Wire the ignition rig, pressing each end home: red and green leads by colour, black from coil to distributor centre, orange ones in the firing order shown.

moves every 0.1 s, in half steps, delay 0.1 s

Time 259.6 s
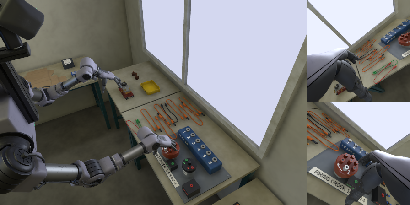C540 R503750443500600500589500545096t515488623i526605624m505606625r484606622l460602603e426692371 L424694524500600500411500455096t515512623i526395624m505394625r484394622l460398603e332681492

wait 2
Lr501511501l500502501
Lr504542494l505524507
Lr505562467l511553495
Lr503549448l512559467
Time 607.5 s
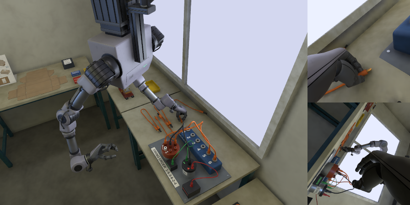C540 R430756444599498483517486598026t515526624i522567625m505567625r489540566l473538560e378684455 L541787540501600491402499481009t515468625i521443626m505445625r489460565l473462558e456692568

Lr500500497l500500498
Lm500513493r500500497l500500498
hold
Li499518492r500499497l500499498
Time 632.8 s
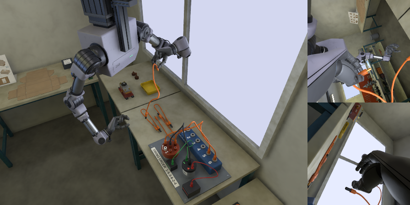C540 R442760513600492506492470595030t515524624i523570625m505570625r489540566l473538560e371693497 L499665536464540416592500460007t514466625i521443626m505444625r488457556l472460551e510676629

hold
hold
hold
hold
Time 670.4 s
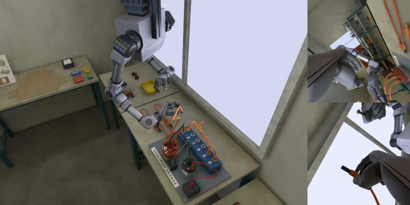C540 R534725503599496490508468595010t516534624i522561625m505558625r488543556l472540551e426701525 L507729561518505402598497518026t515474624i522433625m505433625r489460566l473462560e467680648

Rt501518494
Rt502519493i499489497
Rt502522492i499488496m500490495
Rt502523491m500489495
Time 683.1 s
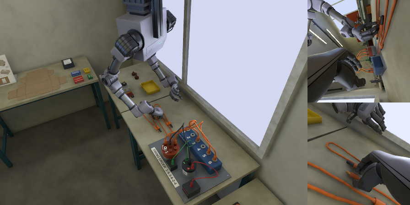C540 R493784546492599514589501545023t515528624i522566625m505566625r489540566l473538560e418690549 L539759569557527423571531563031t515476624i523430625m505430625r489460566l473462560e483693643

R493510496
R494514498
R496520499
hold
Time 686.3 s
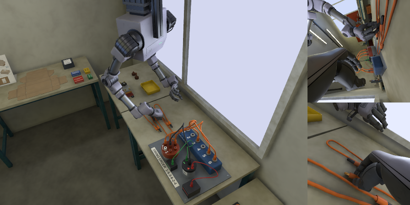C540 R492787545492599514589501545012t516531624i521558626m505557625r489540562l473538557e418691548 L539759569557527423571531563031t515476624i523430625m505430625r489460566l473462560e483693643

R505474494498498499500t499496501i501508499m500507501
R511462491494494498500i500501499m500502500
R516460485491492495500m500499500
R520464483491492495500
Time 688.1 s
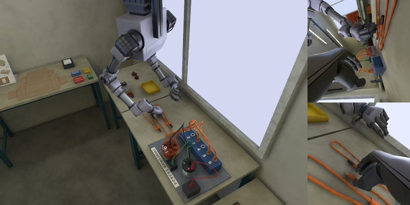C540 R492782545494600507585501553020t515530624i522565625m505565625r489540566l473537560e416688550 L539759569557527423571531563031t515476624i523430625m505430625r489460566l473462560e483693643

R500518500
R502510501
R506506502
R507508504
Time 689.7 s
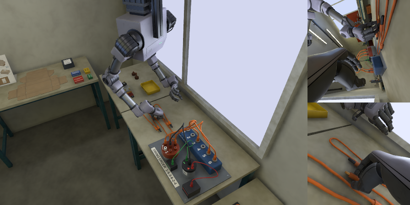C540 R493786546492600506585504552017t517522624i521556625m505553626r489540567l473538560e419690550 L539759569557527423571531563031t515476624i523430625m505430625r489460566l473462560e483693643

R497520503i500495500m500495500
Ri500495499
Rt498506500i500498499m500498499r500500499 L502500501
Rt499518496i499493497m500493495r500500498l500500498
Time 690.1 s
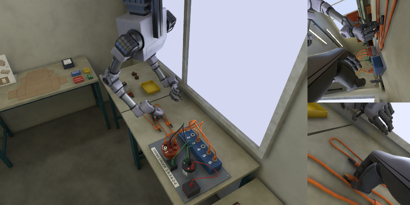C540 R493786546492600506585504552011t517522624i521550625m505547626r489540567l473538560e419690550 L539759569557527423571531563031t515476624i523430625m505430625r489460566l473462560e483693643

Rt500529492i499489495m500488493r500500497
Rt501535488i499486493m500486491r500500497l500500497
Rr500500497
Rt501534488i499486494r500500497l500500498
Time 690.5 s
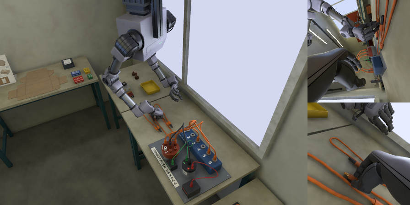C540 R493786546492600506585504552006t517525624i520547624m505544624r489540564l473538557e419690550 L539760569557527423571531563031t515476624i523430625m505430625r489460566l473462560e484693643

Rt501530491i499488495m500491494r500500497l500500498
Rr500500497l500500498
Rt501531491i499487494r500501497l500500498
Rt500525494i499490496m500493496l500501498
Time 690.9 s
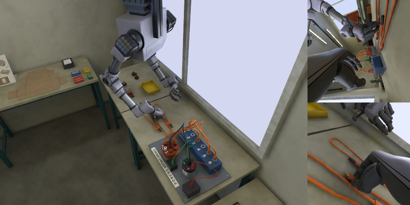C540 R493786546493600506585503552006t517525624i520547624m505543624r489540560l473538555e419690550 L539759569557527423571531563031t515476624i523430625m505430625r489460566l473462560e484693643

Rt499520496i499493497m500496498r500502499
Rt499515498i500495498m500498499r500501501l500501500
R499520504502498494500t498513498i500497499m500499499r500500503l500500502
hold
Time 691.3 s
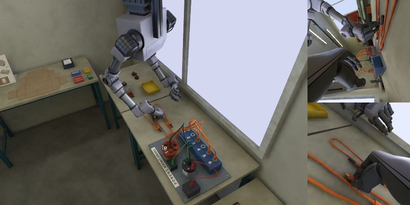C540 R493786546493600506585503552006t517524625i520546624m505544624r488542558l473539553e419690550 L539759569557527423571531563031t515476624i523430625m505430625r489460566l473462560e484693643

R497520503502498494500r500499503l500499502
hold
Rl500500501
hold
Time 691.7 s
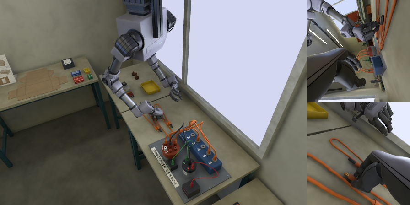C540 R493786546494600507585502552007t517524625i520547625m505545624r489541562l473538556e419690550 L539759569557527423571531563031t515476624i523430625m505430625r489460566l473462560e484693643

hold
R499510502t498512498i500498499m500500499r500500501l500500501
R500502500t498508499i501508502m500509501r500499502l500499502
R500500500t498504499i501515501m500518501r500499503l500499503
R501498498t498502500i502517501m500519501r500500503
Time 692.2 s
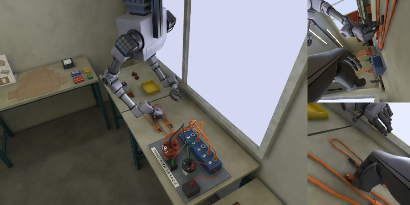C540 R493786546495600507585501553009t516526625i521551626m505550625r489540563l473538557e418690550 L539759569557527423571531563031t515476624i523430625m505430625r489460566l473462560e483693643

R503486497t499500500i501514499r500500502
R507470492500500497500i501507499l500500501
R512460486
R517462480500502497500
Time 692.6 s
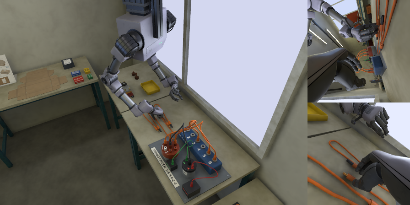C540 R493782545496600507585499553024t515528624i522566625m505566625r489540566l473537559e417689550 L539759569557527423571531563031t515476624i523430625m505430625r489460566l473462560e483693643

R517470477500502497500
R513480482
R509488489
hold
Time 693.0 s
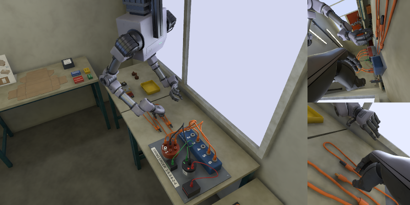C540 R496776541498600507585498552024t515528624i522566625m505566625r489540566l473537560e416689548 L539759569557527423571531563031t515476624i523430625m505430625r489460566l473462560e483693643

hold
hold
R500502500
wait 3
R489510509t500501500i500499500m500499500
R479522519500502503500
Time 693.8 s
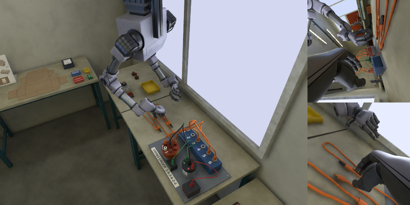C540 R497776541498600507585498552024t515528624i522566625m505566625r489540566l473537560e416689548 L539759569557527423571531563031t515476624i523430625m505430625r489460566l473462560e483693643

R474534525499504504500
R476540522499502504500
R485542514
R495540503
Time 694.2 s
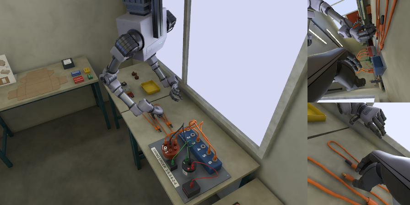C540 R492782545496600507586500551022t515528624i522566625m505565625r489540566l473537560e416688550 L539759569557527423571531563031t515476624i523430625m505430625r489460566l473462560e483693643

R501532498
R500522500
Rt499500500i500497500m500497500
R499522504t498499500i500496500m500495500
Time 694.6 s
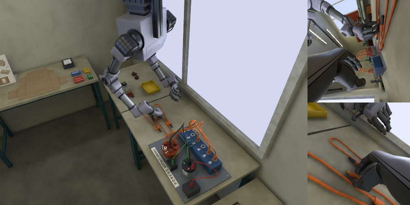C540 R492786545494600507586501551022t517528624i522566625m505565625r489540566l473537560e418689550 L539759569557527423571531563031t515476624i523430625m505430625r489460566l473462560e484692643

Rt498498500i500496500m500495500
Rt498498501i500496500m500495500
Rt498497501i500496500m500495500
R497520503t498497501i500496500m500495500
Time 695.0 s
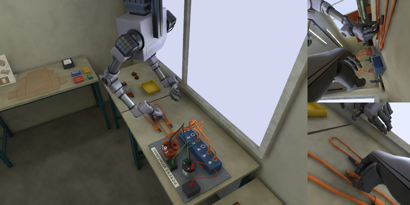C540 R492787545494600506586503551018t517528623i522561625m505560625r489540566l473537560e418690550 L539760569557527423571531563031t515476624i523430625m505430625r489460566l473462560e484693643

Ri500495500m500495500
Ri500495500m500495500
Ri500495500m500495500
Ri499495500m500494500
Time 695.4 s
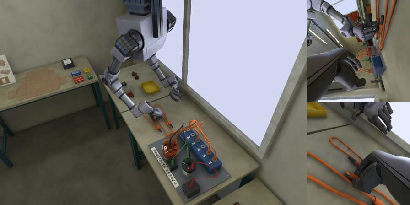C540 R492787545493600506586503551012t517528623i521555625m505553626r489540566l473537560e418690550 L539759569557527423571531563031t515476624i523430625m505430625r489460566l473462560e484693643

Rt499502501i500497499m500497499
Rt500515497i499491496m500492495r500500498l500500498
Rt501527492i499486494m500487492r500500497
Rt502530490i499484493m500485491r500500497l500500497
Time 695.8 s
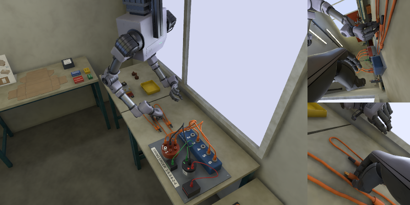C540 R492787545494600506586502551009t517527623i521552625m505550626r489540566l473537560e418690550 L539759569557527423571531563031t515476624i523430625m505430625r489460566l473462560e484693643

Rr500500497
Rt502530489i499483492m500485491r500500497l500500498
Rr500500497l500500498
Rt502531489i499482493m500484491r500500497l500500498
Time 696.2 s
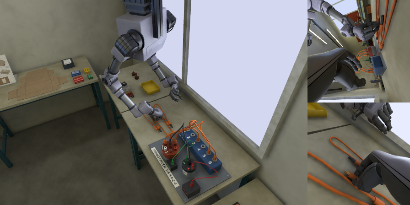C540 R492787545494600506586502551006t517529623i521552625m505549625r489540561l473537556e418690550 L539759569557527423571531563031t515476624i523430625m505430625r489460566l473462560e483693643

hold
Ri498481492r500501498l500501498
Rt502532488m500484490r500501498l500501498
R497514503t501529490i499484493m500487492r500501499l500500499
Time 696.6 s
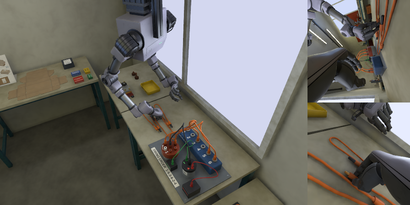C540 R492786545494600506586502551006t517529624i521551626m505548625r488541558l473538553e418690550 L539759569557527423571531563031t515476624i523430625m505430625r489460566l473462560e484693643

R500504500t500518496i500496498m500500497r500499503l500499502
R500500500t499504500i501511501m500513500r500498506l500499505
Rt498498500i501515500m500516499r500498507l500500506
R504492498t499496501i501516500m500516500r500500505
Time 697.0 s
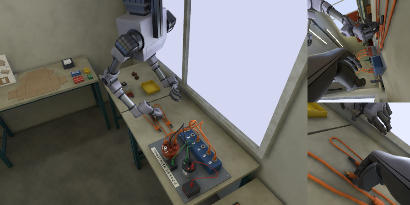C540 R492786545494600506586501551011t516532624i521558627m505556625r489539562l473537556e417690549 L539759569557527423571531563031t515476624i523430625m505430625r489460566l473462560e483693643

R507476495t499495501i501508499m500508501r500501503
R509462489501500496500t500498500i500501499m500502500
R516460485501498496500m500499500
R517466483501498496500
